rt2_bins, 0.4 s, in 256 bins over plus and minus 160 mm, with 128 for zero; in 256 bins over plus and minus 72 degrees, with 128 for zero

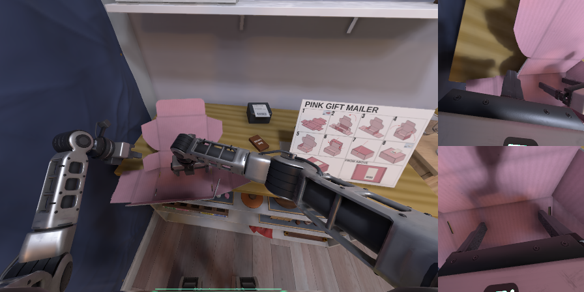R 451 112 817, 20 3 -98, 15 -99 0, 110. L 474 318 895, 47 -27 -84, -16 -96 22, 0. Base. Head 0 48. Camera 117 -1 1345, 67 0 -74, 0 -100 0

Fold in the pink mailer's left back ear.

0 137 128 127 128 128 115 0 158 136 122 120 132 128 255 128 128 128 128 128
